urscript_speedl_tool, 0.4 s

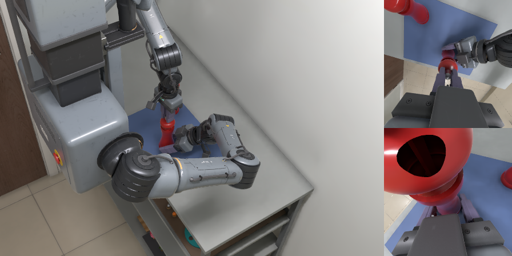R -6 1536 1149, -73 64 23, 29 0 96, 58. L -6 1379 1149, 0 100 0, 66 0 -75, 17. Base. Camera 1566, 4 78 62, 100 -6 0

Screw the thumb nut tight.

speedl(in_tool([0.000, 0.000, 0.000, 0.00, 0.00, 0.00]), a=5) # right
rq_move(140) # right
speedl(in_tool([0.000, 0.000, 0.000, 0.00, 0.00, 0.13]), a=5) # left
rq_move(169) # left
set_base([0.000, 0.000, 0.000])
